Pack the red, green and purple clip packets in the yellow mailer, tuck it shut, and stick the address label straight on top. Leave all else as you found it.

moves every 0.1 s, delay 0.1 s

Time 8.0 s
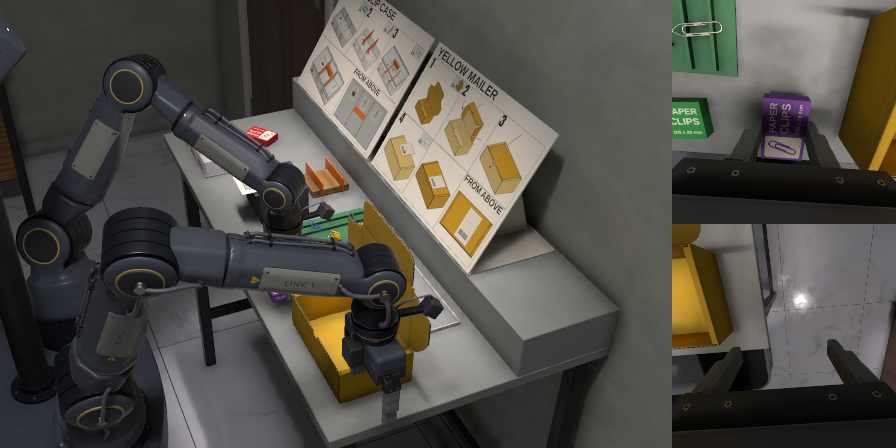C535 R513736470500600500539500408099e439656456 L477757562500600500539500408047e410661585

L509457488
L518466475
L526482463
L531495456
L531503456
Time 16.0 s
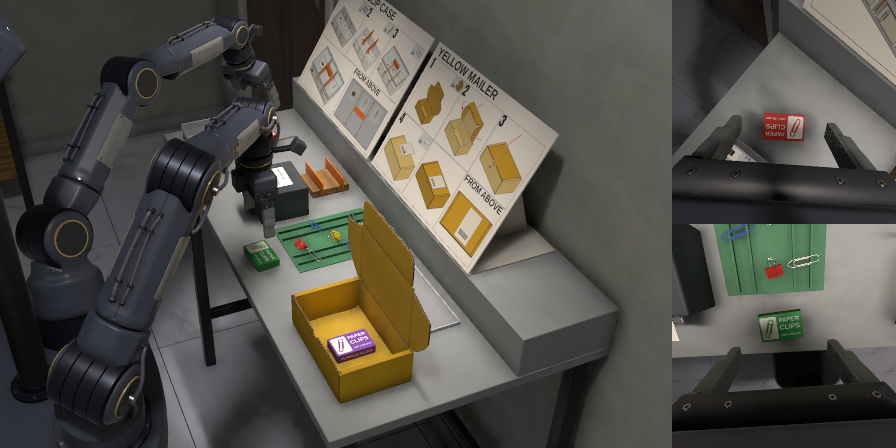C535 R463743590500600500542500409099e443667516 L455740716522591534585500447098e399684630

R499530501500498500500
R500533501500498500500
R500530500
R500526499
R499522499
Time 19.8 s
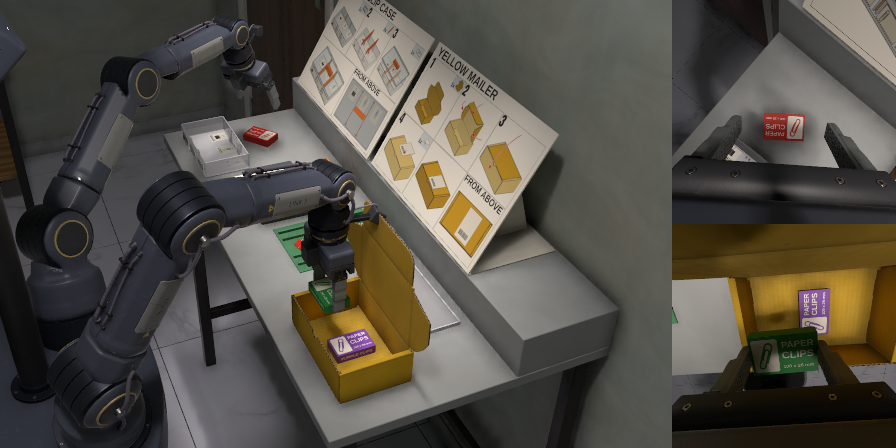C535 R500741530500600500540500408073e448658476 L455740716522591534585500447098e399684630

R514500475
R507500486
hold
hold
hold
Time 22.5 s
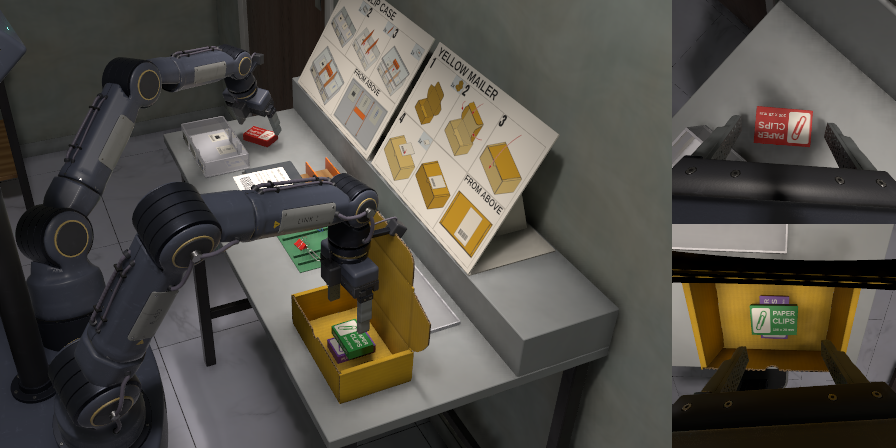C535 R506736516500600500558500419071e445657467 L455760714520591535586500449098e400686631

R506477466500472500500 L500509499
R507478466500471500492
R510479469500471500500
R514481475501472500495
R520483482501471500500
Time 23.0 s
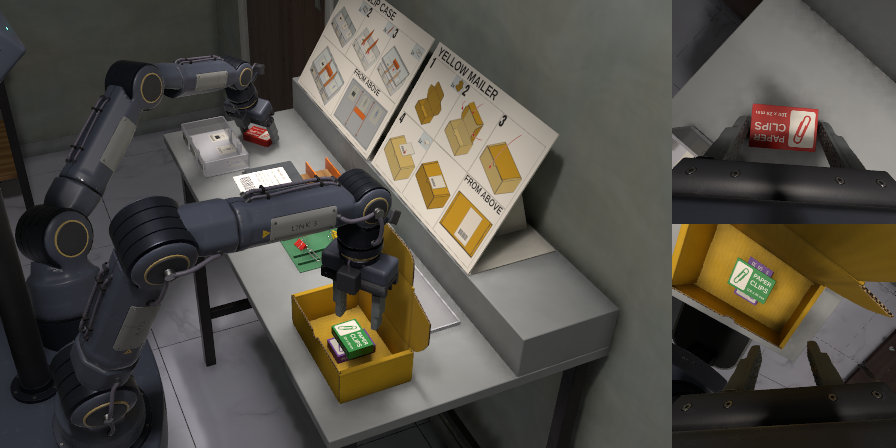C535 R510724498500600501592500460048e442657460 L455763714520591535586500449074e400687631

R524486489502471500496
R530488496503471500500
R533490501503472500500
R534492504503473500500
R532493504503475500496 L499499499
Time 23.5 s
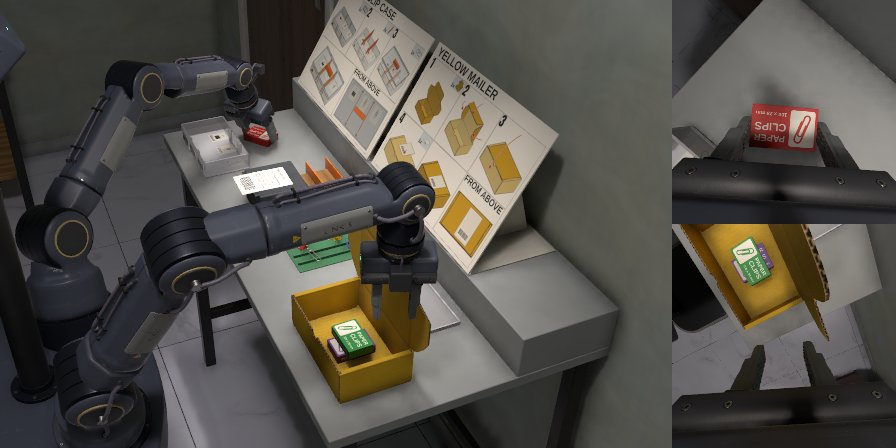C535 R526717495498600505599501513044e456664464 L455763714521591535586500449073e400687631

R524494503503481500500
R516496502502487500500
R508498501501493499500
hold
R499499499
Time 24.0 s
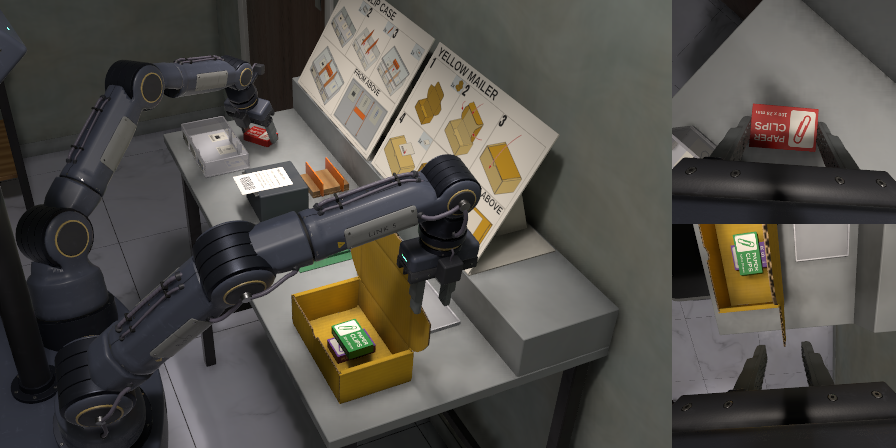C535 R536715497496600508592501539040e465670468 L455763714521591535586500449073e400687631

R500499499500500500500
hold
R499500499
hold
hold
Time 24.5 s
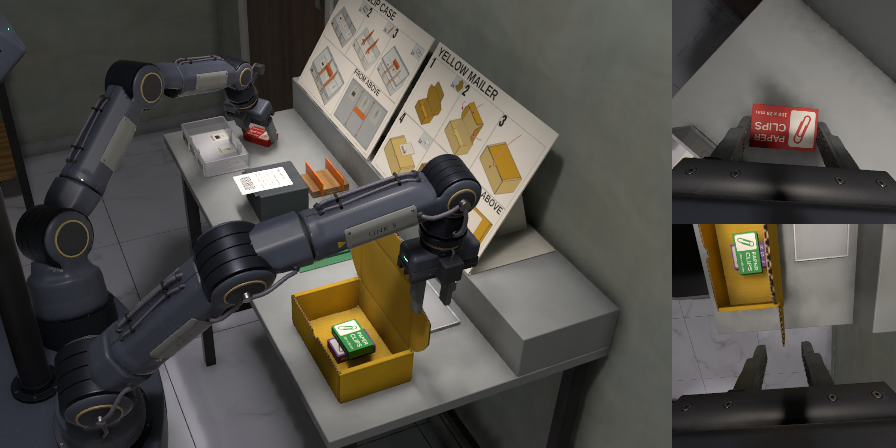C535 R536715497496600508592501539040e465670468 L455763714521591535586500449073e400687631

hold
L499499500
hold
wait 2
L499485499
L499470499
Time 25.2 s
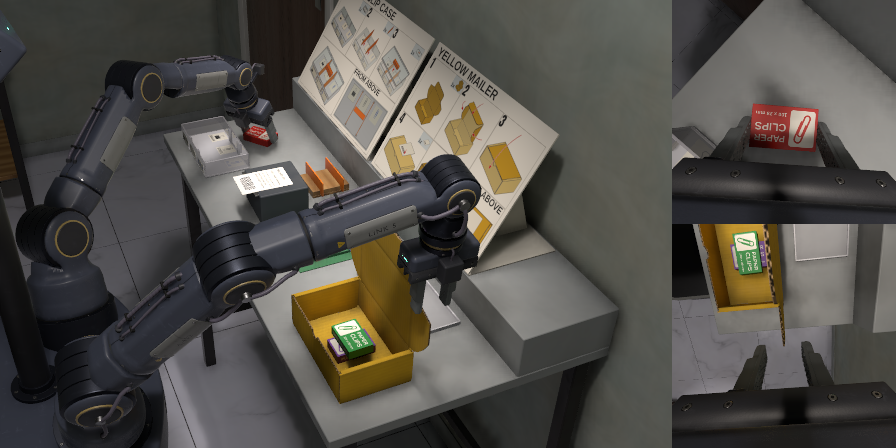C535 R536715497496600508592501539040e465670468 L455761714521591535586500449073e400686631

L500458499
L500454496
L502458483500501500500
L505465467500502500500
L507481452500503500500e486468474
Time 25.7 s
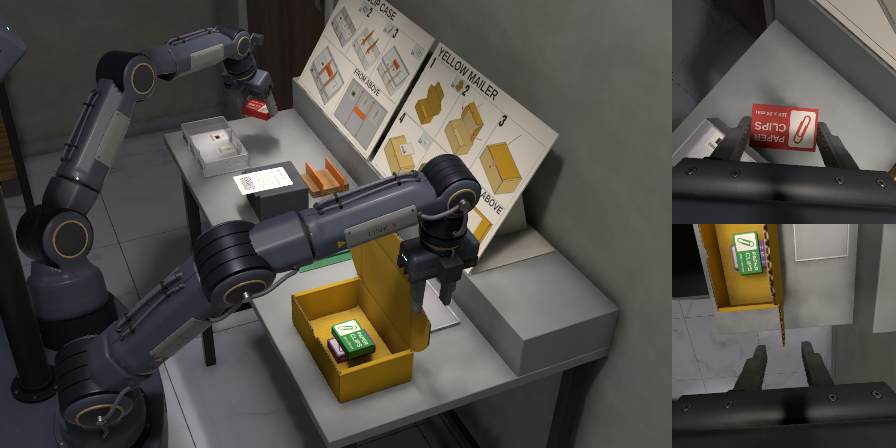C535 R536715497496600508592501539040e465670468 L456740707521591535585500448073e397676624

L509494443500503500500e484469472
L510499439500504500500
L510499439500504500500
L509499439499504500500
L509499438499504500500
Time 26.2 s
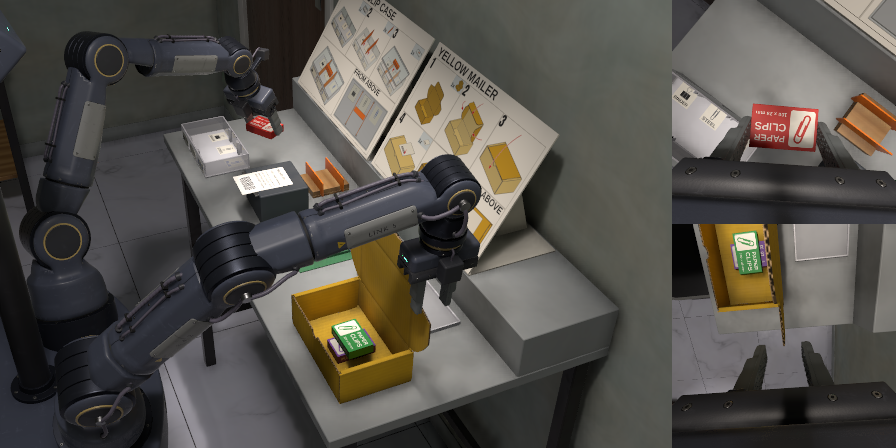C535 R536715497496600508592501539040e465671468 L461738675524591534581500442073e388661609

L510499437499504500500
L510499439500503501500
L510500438500504500500
L510500439499504500500
L510499439499504500500
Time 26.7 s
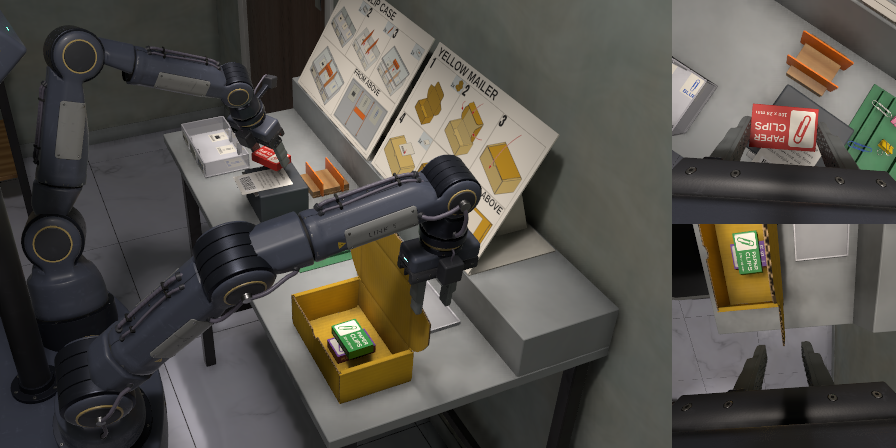C535 R536715497496600508592501539040e465671468 L467739641526591532577500436073e383655599

L510499438500504500500
L509499440500504500500
L510500439499504500500
L510500439499503500500
L510500439500504500500
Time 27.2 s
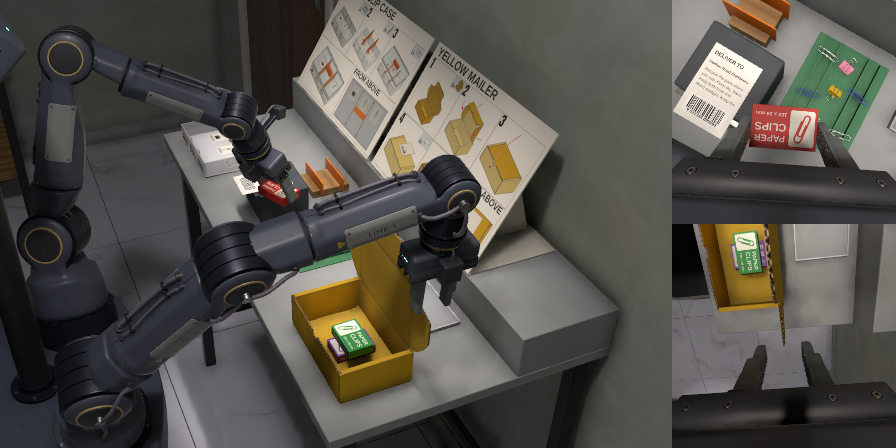C535 R536715497496600508592501539040e465671468 L473739607528591530573500431073e384653592

L509499440500504500500
L509500438500504500500
L510499438500504500500
L511499438500505500500
L514499439499509500500
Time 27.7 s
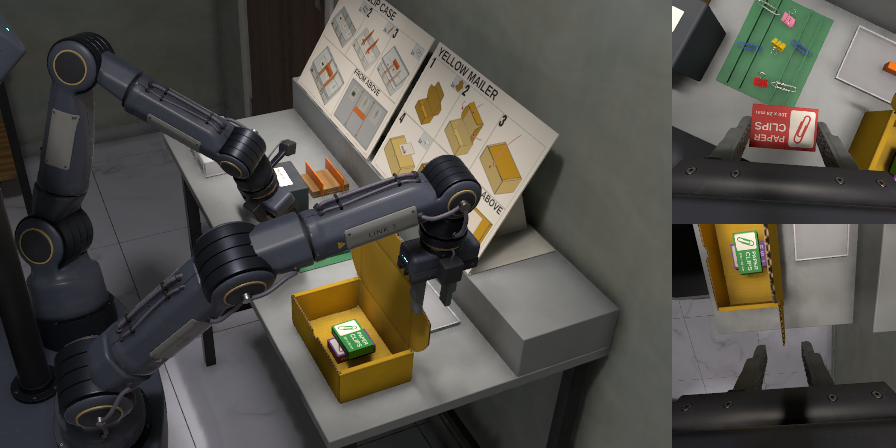C535 R536715497496600508592501539040e465671468 L478738573530591528567501425073e394653582

L517500442499513500500
L522500442500516500500
L526501445500517500500
L527502450499513499500
L526502456499508499500
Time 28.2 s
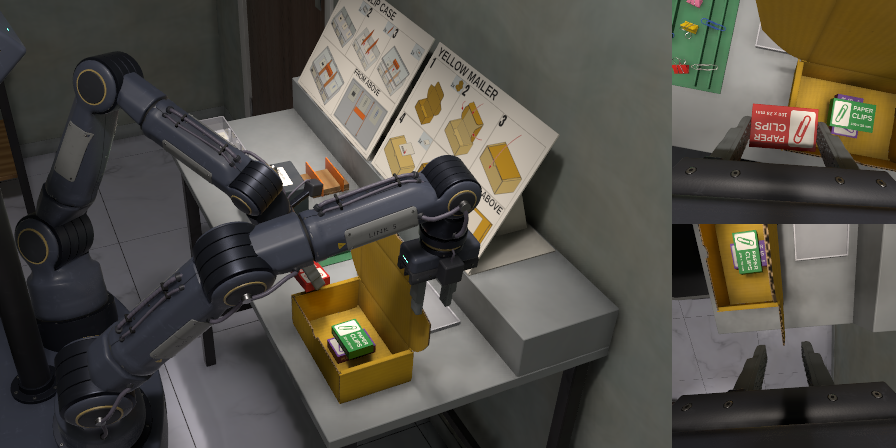C535 R536715496496600508592501539040e465671468 L491739542536591519545501411073e408657570

L525502459500505499500
L524503462500504500500e528519478
L520503469
L514502479499502499500
L506500489
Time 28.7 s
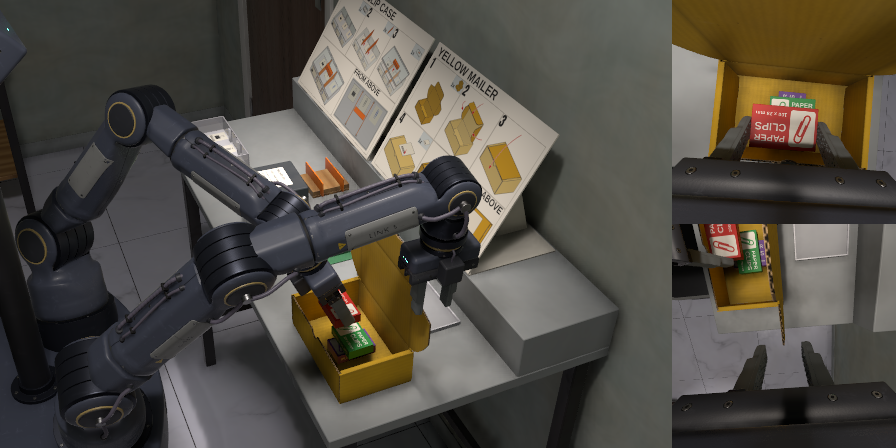C535 R536715496496600508592501539040e465671468 L503741524537592516539500408073e420666559

hold
hold
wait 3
L499499502
hold
hold
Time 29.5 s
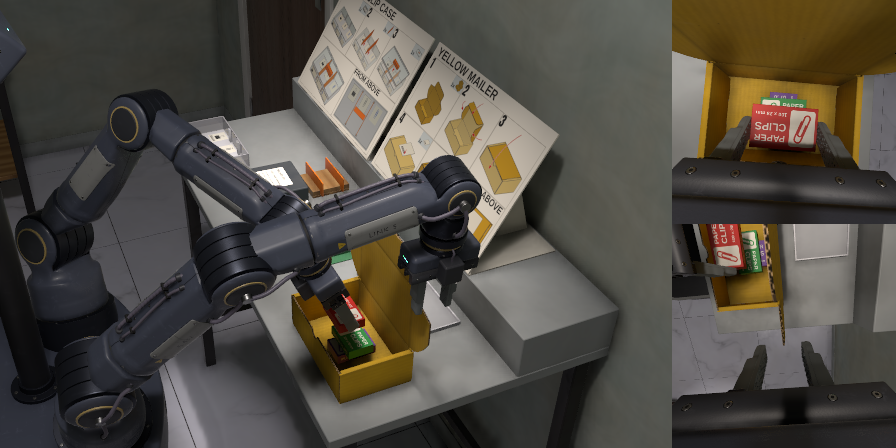C535 R536715496496600508592501539040e465671468 L503741523538591516539500408073e420666558

hold
L502508502
L506518504
L507522504
L505521503
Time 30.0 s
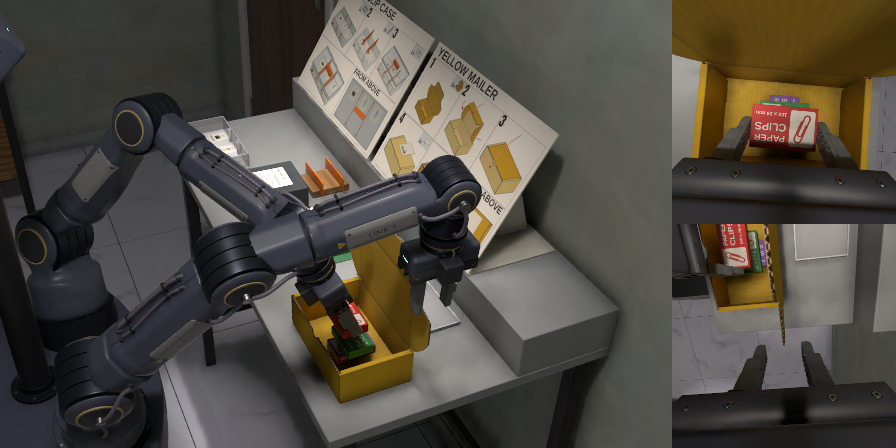C535 R536715496496600508592501539040e465671468 L506748524537591516539500408073e423668558

L502517502
L500513502500500500516
L499507501
hold
hold
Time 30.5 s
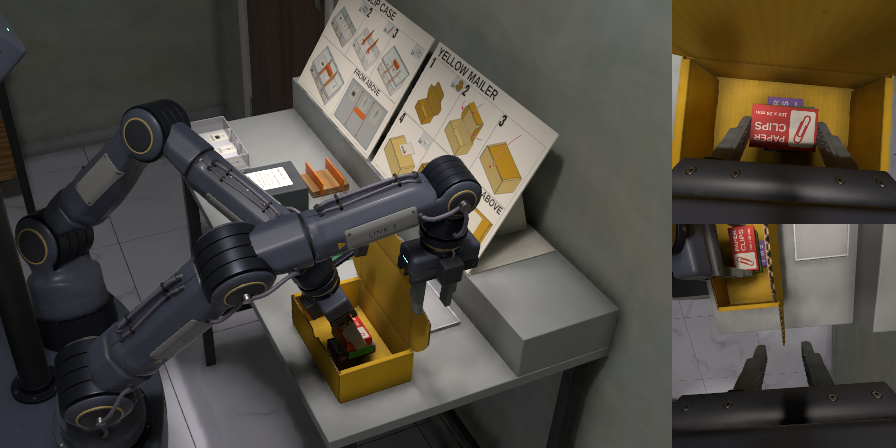C535 R536715496496600508592501539040e465671468 L507754525537591516539500408073e425670557

hold
hold
hold
hold
L499484500
L498470501500501500495
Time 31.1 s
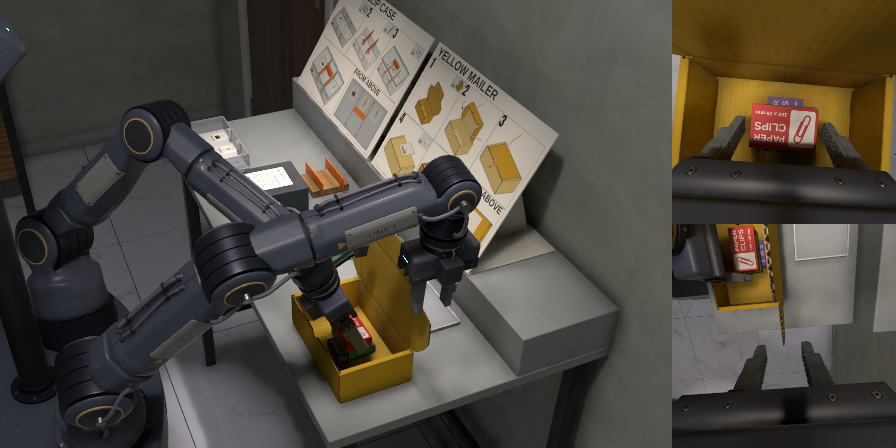C535 R536715496496600508592501539040e465671468 L507752525537591516539500408089e424670557

L493462507500507503500
L487462514501514507485
L482466520501521511500
L478474524500526513476
L477478527500527514500
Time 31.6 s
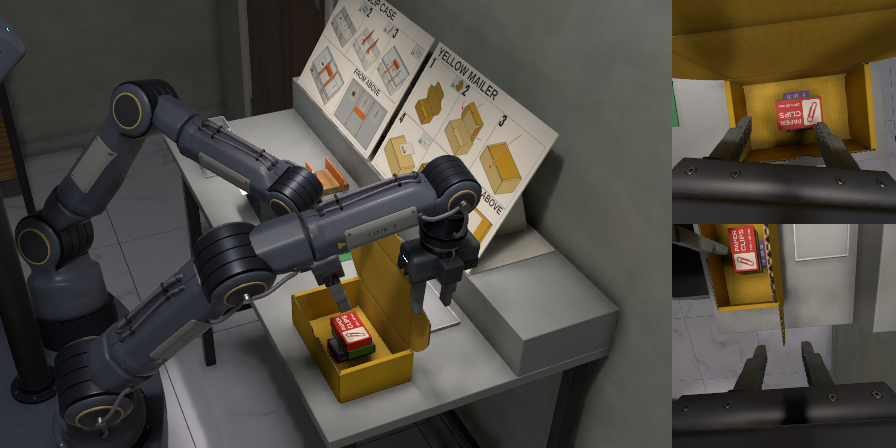C535 R536715496496600508592501539040e465671468 L500734533527596507509504401064e418664570

L476478528501528514491
L478478527501528514500
L482479528500528513494
L492481528500529510500
L502483528500531507496
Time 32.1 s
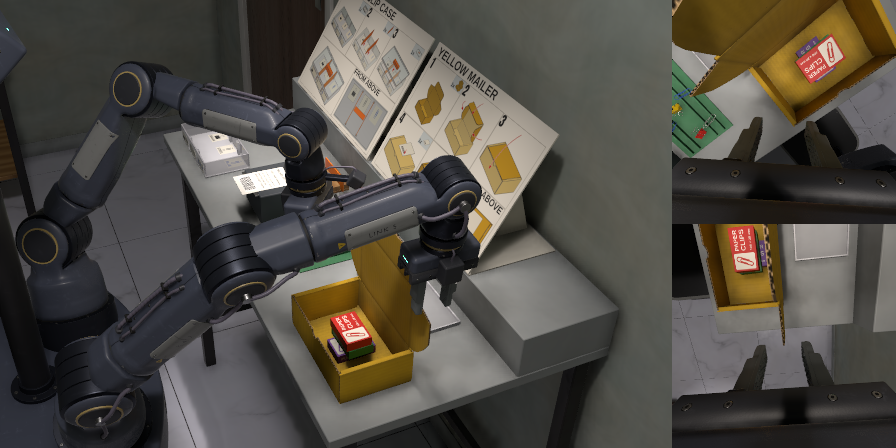C535 R536715496496600508592501539040e465671468 L491722548506600499456502410049e417665583

L514487527499531503500
L523489526498531500496
L527490526498531498500
L526491523498527498500
L521493518498522498500
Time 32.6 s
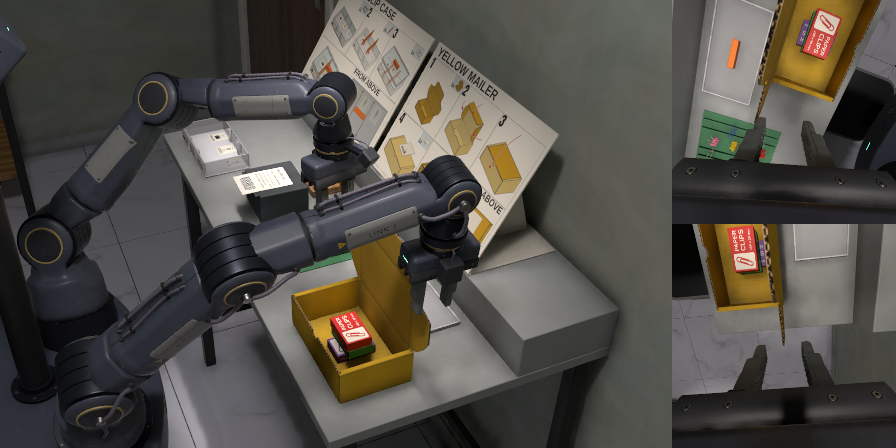C535 R536715497496600508592501539040e465671468 L503716562502600493414499448041e427674585

L515496513499516498500
L507498506500508499500
hold
hold
L498499501
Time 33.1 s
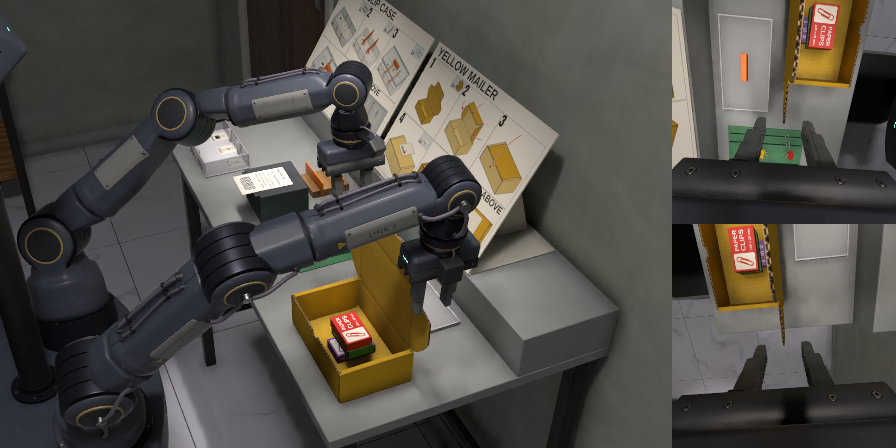C535 R536715496496600508592501539040e465670468 L507715565502600492408499461041e432678583

hold
hold
R498507501500500500497 L499507500500500500496
R498516502500500500493 L499516499500500500492
R498520502 L499520498
R498520502500500500496 L499520498499500499489
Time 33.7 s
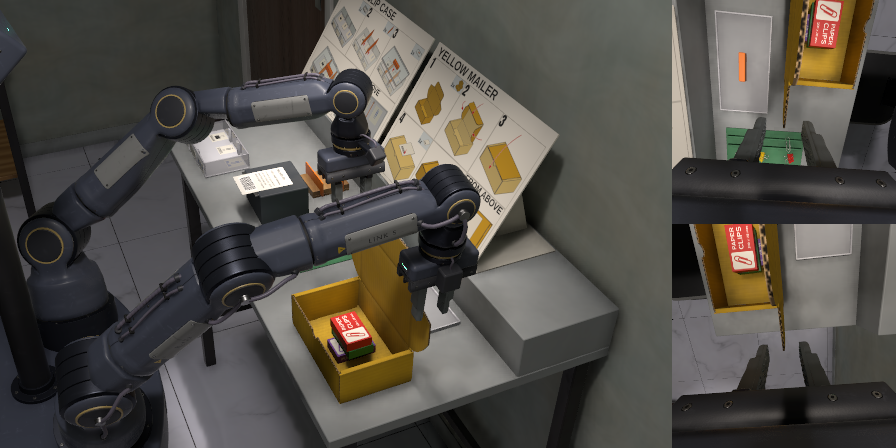C535 R536721497496600508592501539033e464670467 L508721564502600492408499461033e431678585

R498518502 L499519499
R498514502 L499515500500500500500e502505507
R498507501 L499507499
L499502500
hold
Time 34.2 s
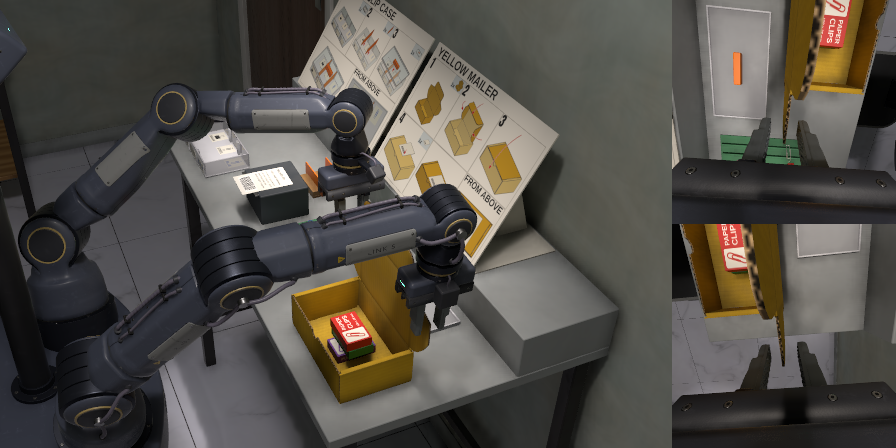C535 R536727498496600508592501539030e464670466 L508727564503600492408499461030e431679588

R499499500500500499470 L498499500500500500470
hold
hold
hold
hold
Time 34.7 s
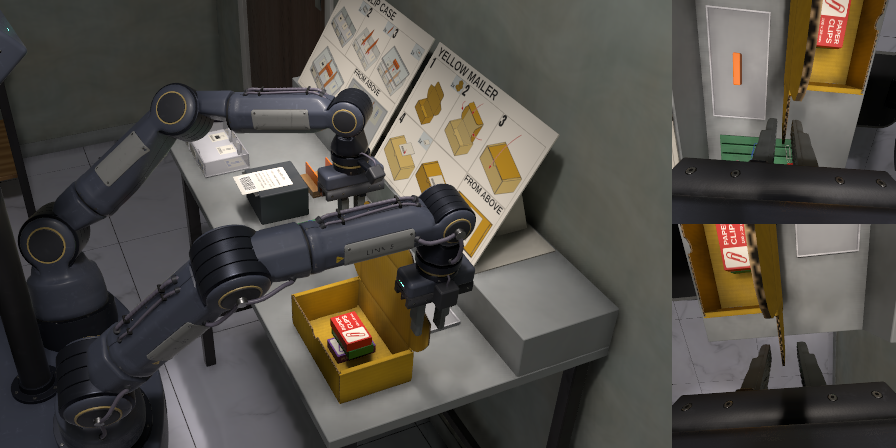C535 R536727497496600508592500539015e464670466 L508727564502600492408499461003e431679588

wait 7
R498499502
hold
hold
hold
R495499501500507500500 L496500498500492500500
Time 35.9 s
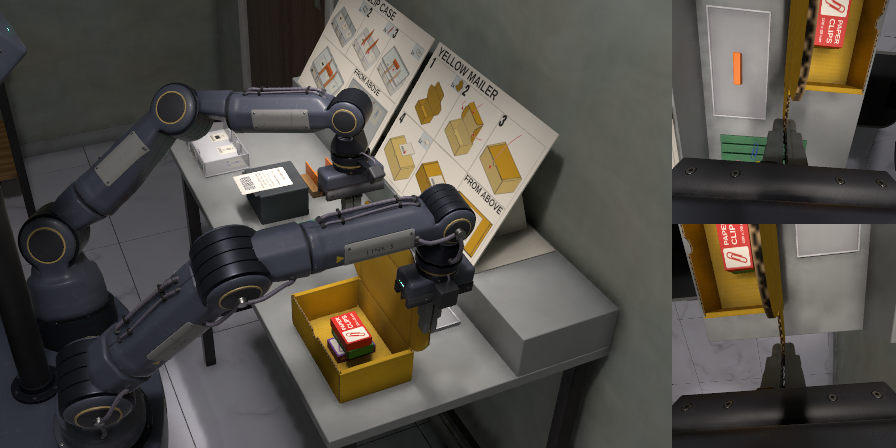C535 R536727498496600508592500539002e464670466 L508727564503600492408499461002e431679588

R492499500500516500500 L493500497500484500500
R490499500500521500500 L492500495500479500500
R489499500500525500500 L491500494500475500500
R487499501500528500500 L491500492500472500500
R486499502500531500500 L491499490500469500500
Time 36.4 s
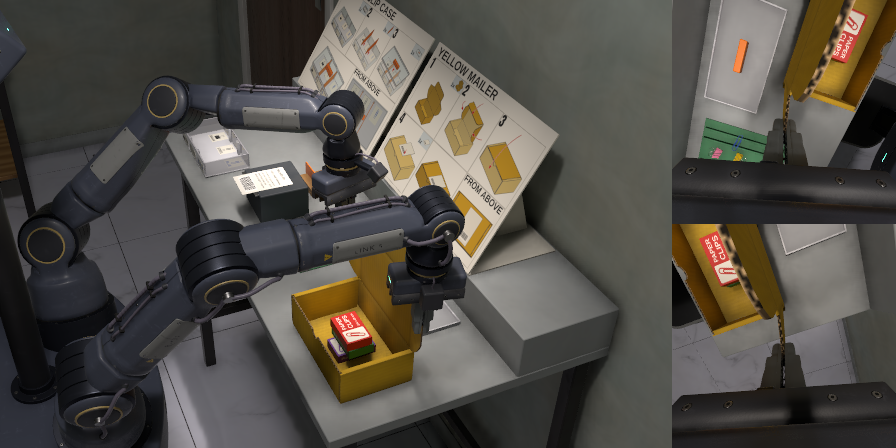C535 R532727497499600509600500505002e458665464 L504727562506600494427500432002e425673588

R485499504499533501500 L492499489500467500500
R486499505499533501500 L493499488500467500500
R486499506500533500500 L494499487500466500500
R486499507500533500500 L496499487500467500500
R488499509500533501500 L498499487500467500500
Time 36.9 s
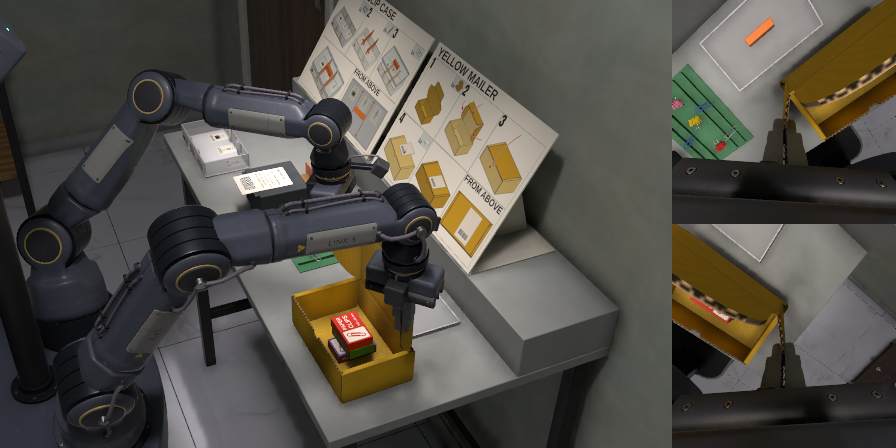C535 R525727499505600507584500446002e449660464 L501727556508600498480500402002e422669583

R490499509500531501500 L499499487500469500500
R491499509500529500500 L501500488500470500500
R492499509500526499500 L501500489500474499500
R491501507503522496500 L498502490502478494500
R489504504505518491500 L494504491503482490500
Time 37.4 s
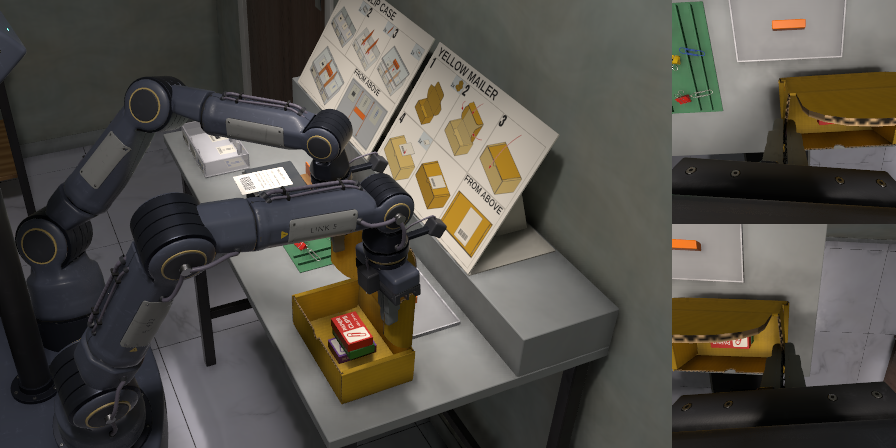C535 R521727503509600504543500410002e445657465 L501727549509600503534500406002e422667575

R486506500507511487500 L490507493505489485500e477483499
R487508497507503485500 L488509495507497483500
R488509495507501483500 L488510496508499482500
R488510495507500483500 L488511496508500482500
R489511495507500483500 L489513497508500482500
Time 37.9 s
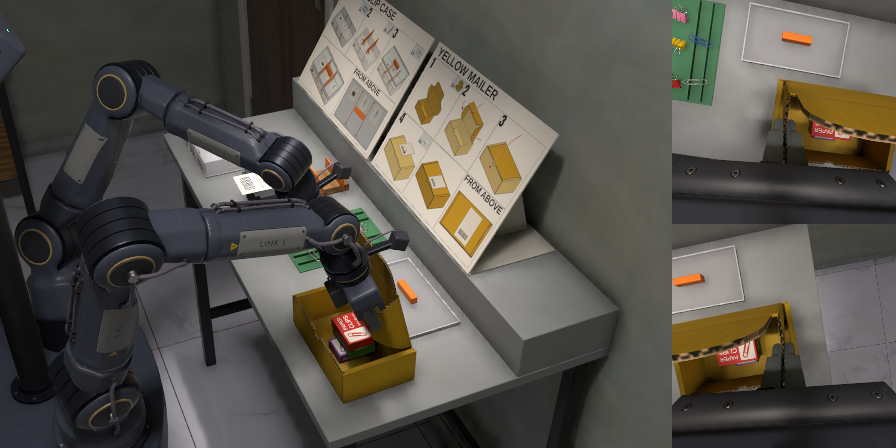C535 R515732503537591515531503405002e427653454 L496732545536592516546498411002e408658573

R490511496507500483500 L490513497507500482500
R493510497506501486500 L492511498506500485500
R494508498505501489500 L493509499505499488500
R496504500503500494500 L496505500503499493500
L498502501
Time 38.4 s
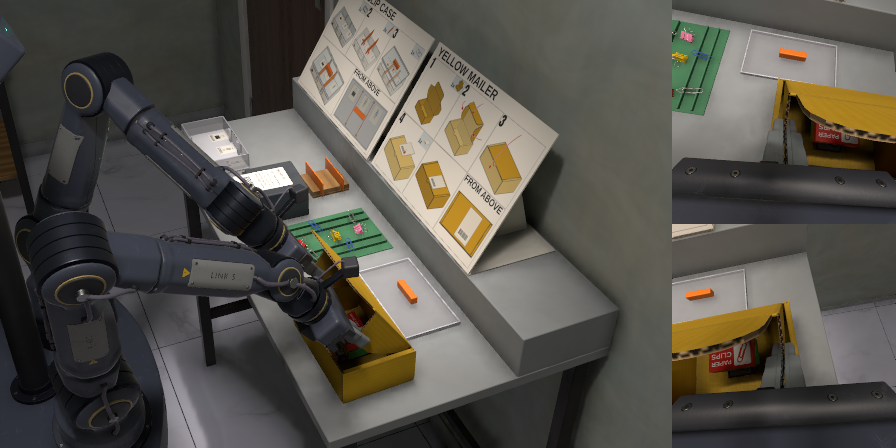C535 R511738501561575525532505406002e419653448 L492738544559576526545495411002e401654566

L499500501500500499500
L499500501
hold
R499499500500501501522
hold
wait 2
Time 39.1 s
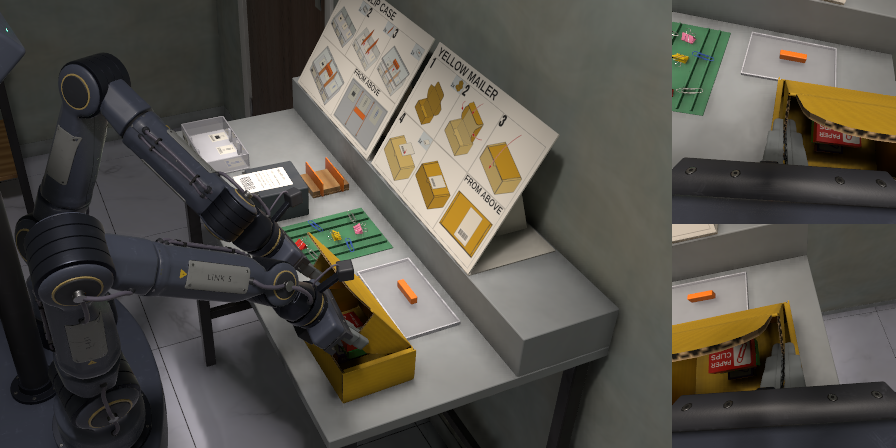C535 R511738501561575525532505406002e419653448 L492738544560576526545495411002e400654566

hold
hold
R497498500
R490489497
R482479494499498500500
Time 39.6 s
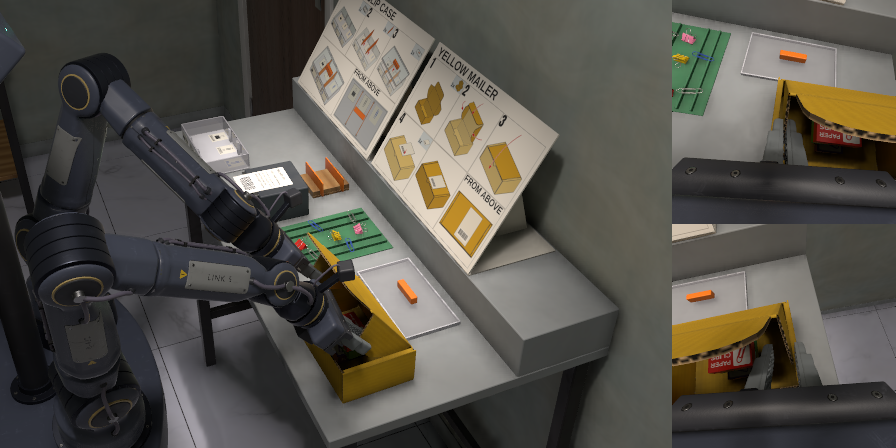C535 R510737500560576525532505405024e417653447 L492738544560576526545495411002e400654566

R476472490495491500500
R474470488491483501505
R473469487488478502500
R475470488486474503512
R485473493485472503500
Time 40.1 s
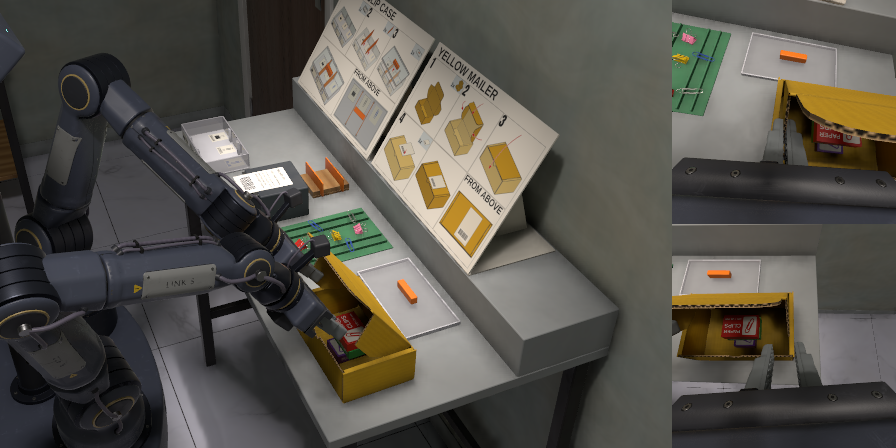C535 R497722494552580529556493417024e402658435 L492738544560575526545495411002e401654566

R497476500485472503524
R510480508485473503500
R520483514486473502512
R525484517485472502500
R524484516485473502511
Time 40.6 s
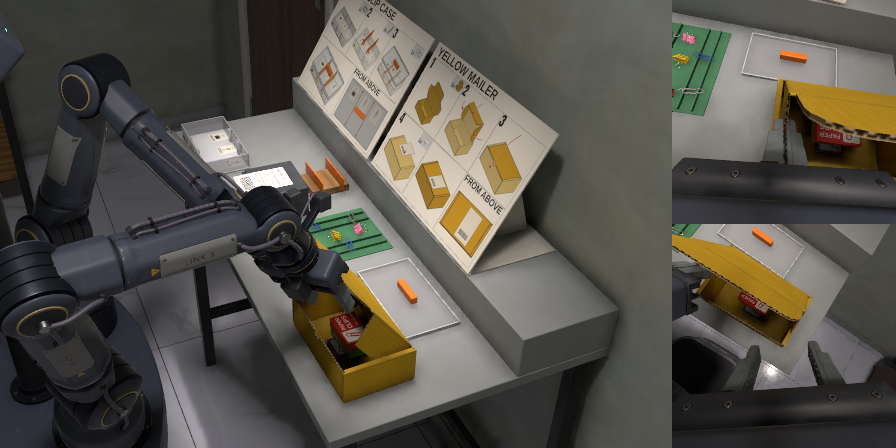C535 R501710497532591528590480461059e416654445 L492738544560576527545496411002e401654566

R524483516486474502500
R524484515486474502512
R525484515486473502500
R523485516486473502507
R517493521488477501500
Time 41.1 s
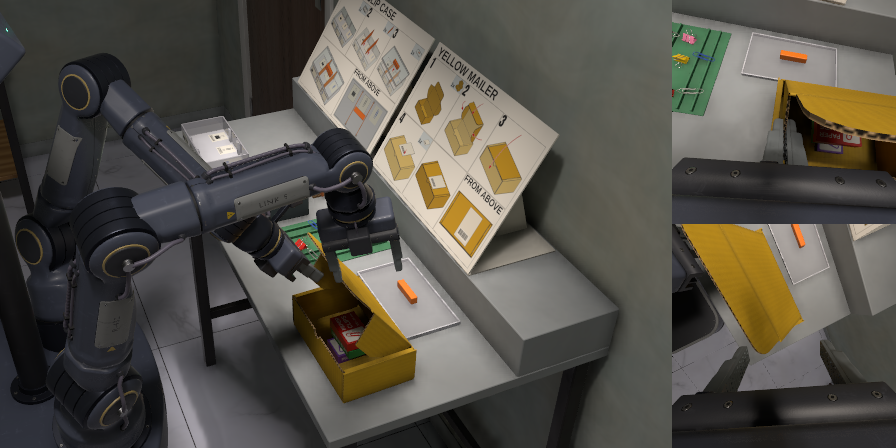C535 R515702505516598514597482515089e436653467 L492738544560576526545496411002e400654566

R509502528490482501500
R497512531495490500500
R487519529
R482515519
R481509509
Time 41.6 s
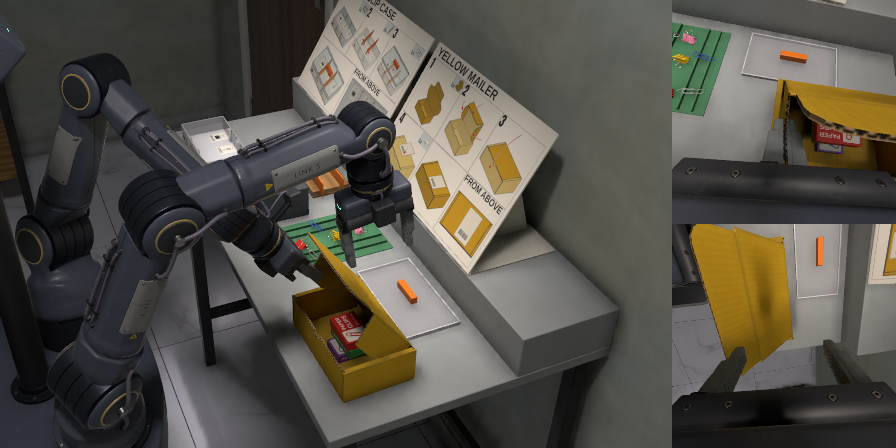C535 R515707520512599506591486538090e441655475 L492738544560576526545495411002e400654566

R487503502500500500500
hold
hold
R499500500
L499499500500500500522
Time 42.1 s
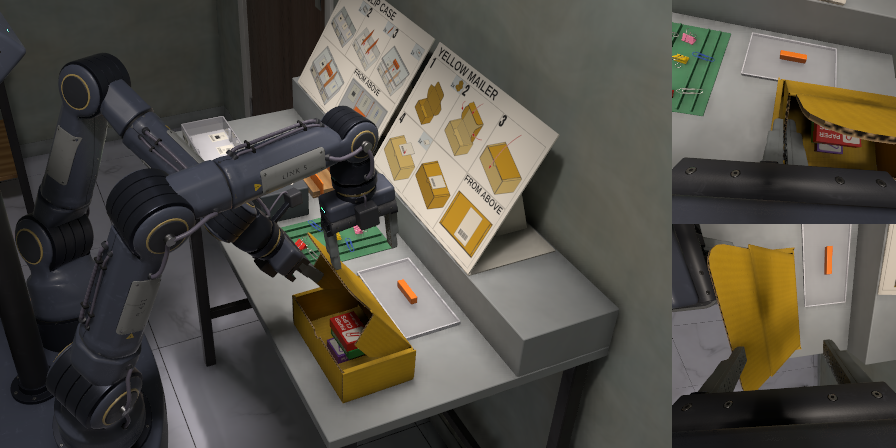C535 R512708521512599506591486538090e439654474 L492738544560575526545495411002e400654566

hold
hold
hold
hold
hold
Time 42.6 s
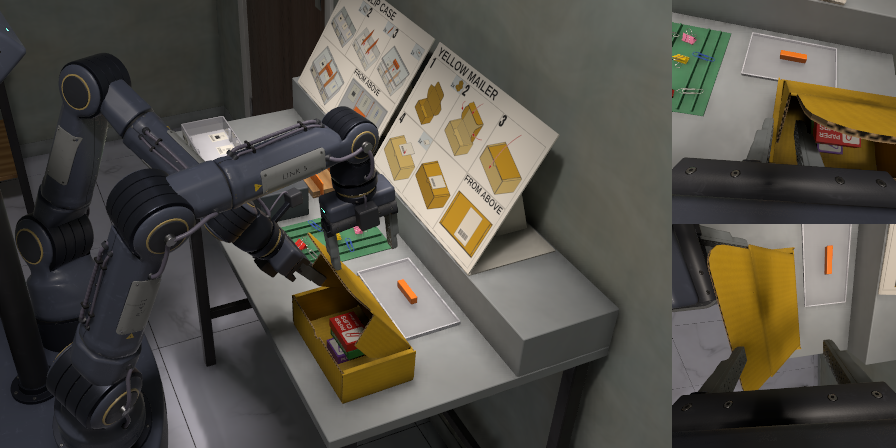C535 R512708521513599506591486538090e439654474 L492738544560576526545495411024e400654566

L498498500
L490489497
L481478494
L474471497
L471472507
L475483527499500501500
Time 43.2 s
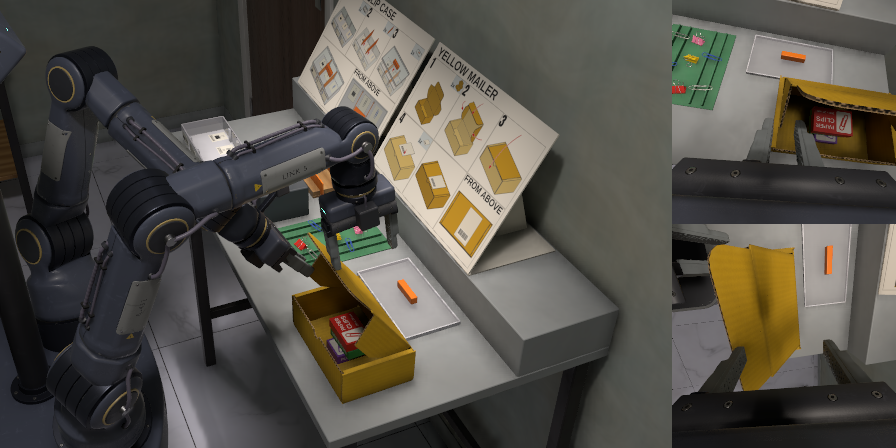C535 R512708521512599506591486538090e439654474 L484728543560575526545495411024e390651572

L485497543497501503510
L510508544492503511500
L535513535487505519521
L549514526484505522500
L551513521483506522522
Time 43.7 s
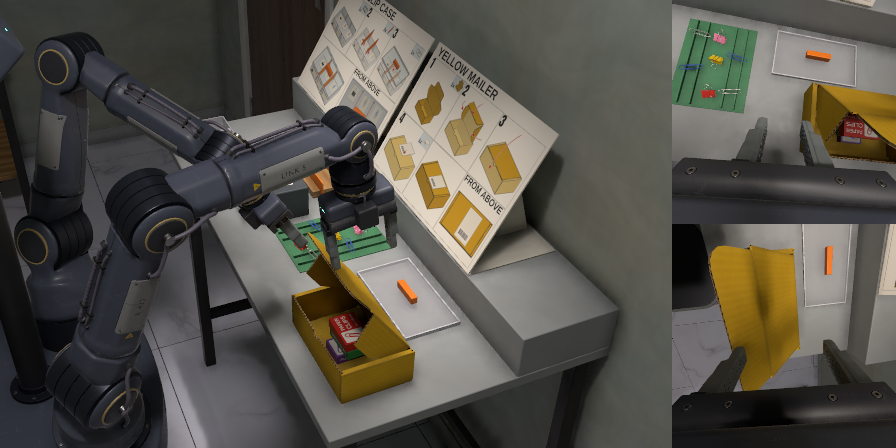C535 R511708521513599506591486538090e439654474 L489730562544589511542491410045e398655584

R493504497 L545511507486506519500
R486510494499500501500 L542510494489505515500
R481516492 L540510482491504512525
R478525491499500502500 L536510470494502509500
R474532489 L531511459497501507527
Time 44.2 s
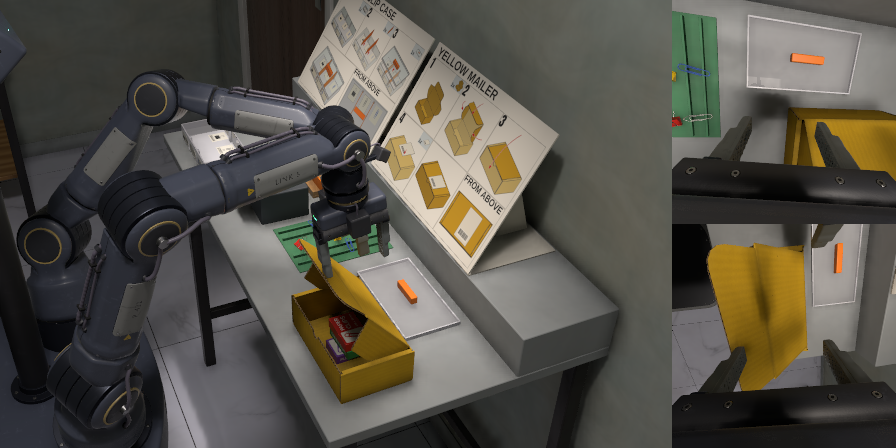C535 R506714518511599505592488538090e435653469 L513736561513598487538483409088e431677581

R475537490500500502500 L525515457498501504500
R478541491499500502500 L519520464499500502500
R483542494499500502500 L509525477
R488539496499500502500 L498526488500500500500
R492535497499500502500 L490518493
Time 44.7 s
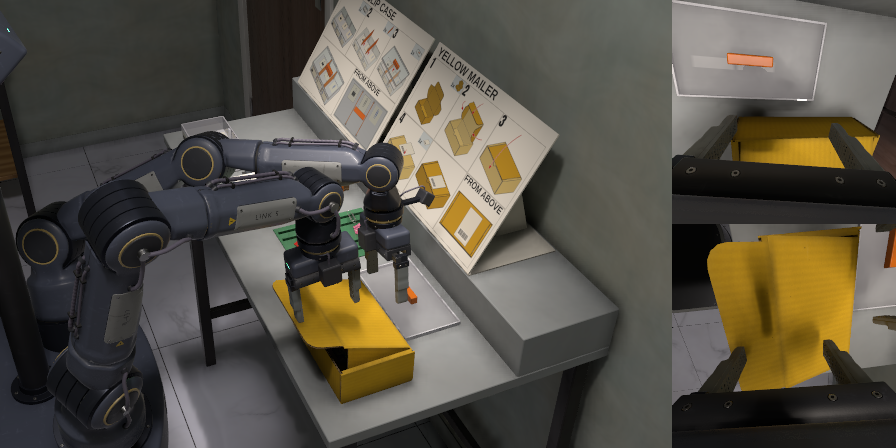C535 R495736514507600503592492539090e433652465 L523748543506599485538483409108e442691569

R495527499499500502500 L488509496
R497514500 L492503498
R498504500
hold
hold
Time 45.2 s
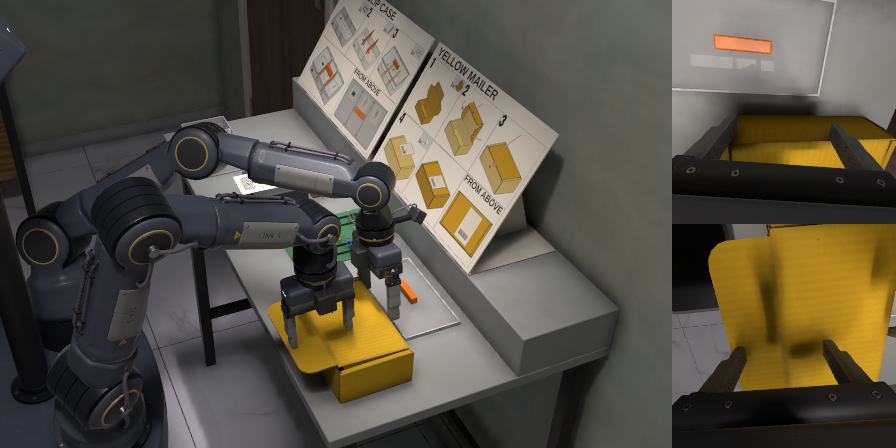C535 R493746513505600502592495538090e435653467 L520752541506599484538483409108e440688570

hold
R497504499502500496496
R495509499504500491500
R495510499505500488500
R497510499505500487500
R500509500505500486500
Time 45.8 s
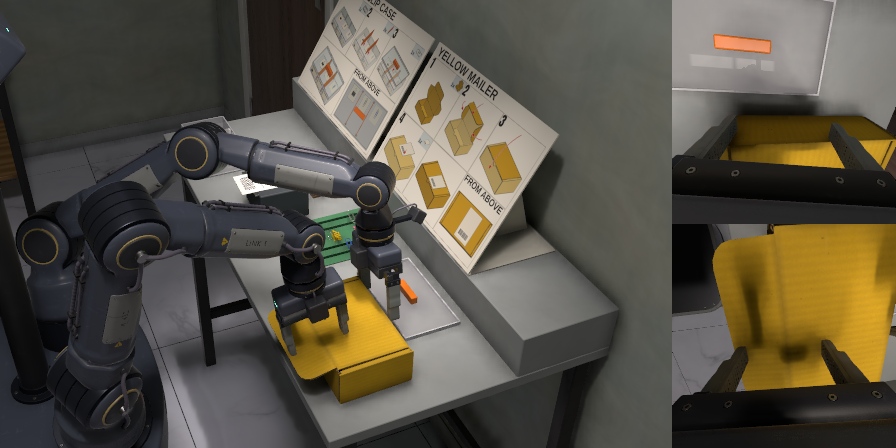C535 R492749512518598508590481538086e430652462 L520752541506599484538483409108e440688570

R501509500506500485512
R501509500506500486500
R500508500505500488525
R499507500502500495500
R498506500499500502500
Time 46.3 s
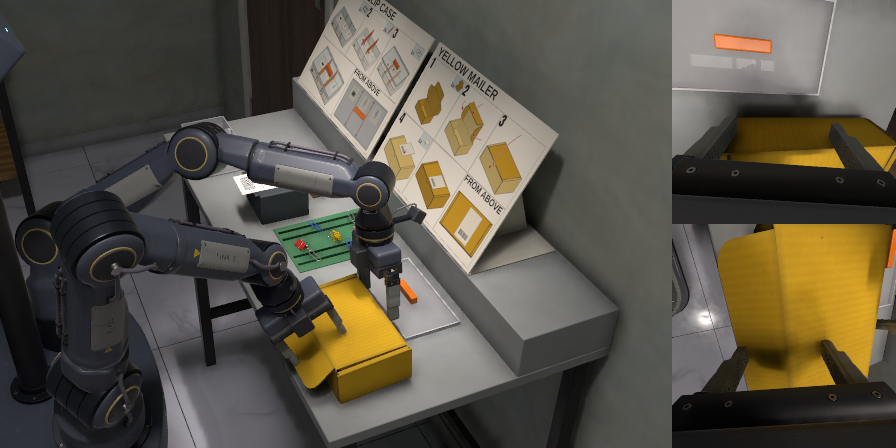C535 R492752513541590517583456535093e426652457 L520752541506599484538483409108e440688570

R498503499498500505500 L499499500
R496500498497500505500
R496499498497500505500
R498499500498500506500
R500498501497500507500
